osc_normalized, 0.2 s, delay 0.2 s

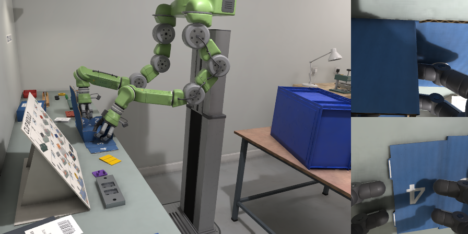R 526 -199 8, -1 20 -98, -6 98 20, 48, tips 18 -32 131, 18 32 130, -18 32 131, -18 -32 130. L 512 117 17, 59 4 -80, -7 100 0, 0, tips 19 8 130, 18 -6 130, -18 -7 129, -18 7 129. Base. Camera 683 1350 505, -40 -87 -29, -92 40 5

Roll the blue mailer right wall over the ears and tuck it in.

[-0.003, 0.041, 0.005, 0.019, 0.005, -0.001, 0.23, 0.000, 0.000, 0.000, 0.000, 0.000, 0.000, 0.000, 0.000, 0.000, 0.000, 0.000, 0.000, 0.000, 0.000, 0.000, 0.000, 0.000, 0.000, 0.99, 0.000, 0.000, 0.000, 0.000, 0.000, 0.000, 0.000, 0.006, -0.001, 0.000, 0.000, 0.000, 0.000, 0.000, 0.000]
